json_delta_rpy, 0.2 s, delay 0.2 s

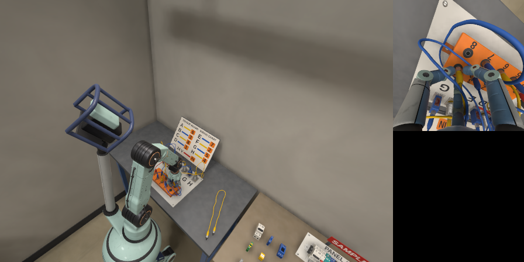R 298 64 63, 0 1 -100, -2 100 1, 19, tips 0 -16 146, 16 9 146, -17 8 146. Base. Camera -209 -497 1191, 60 48 -64, 67 -74 7

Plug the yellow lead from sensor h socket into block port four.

{"arm": {"position": {"x": 1.9, "y": 1.0, "z": 0.0}, "grip": 0.00, "thumb": {"thumb_x": 0.0, "thumb_y": 8.9, "thumb_z": -4.6}, "index": {"index_x": -10.9, "index_y": -5.3, "index_z": -6.7}, "middle": {"middle_x": 10.7, "middle_y": -5.8, "middle_z": -6.4}}}
